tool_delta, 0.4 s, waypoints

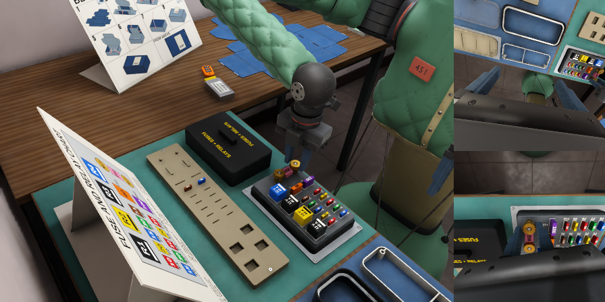R 181 615 640, 0 100 0, 76 0 -65, 29. L 356 407 329, 0 100 0, -62 0 79, 110. Camera 686, 2 68 74, 100 -3 0

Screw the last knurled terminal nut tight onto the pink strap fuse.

R500500501500500402500 L500500500
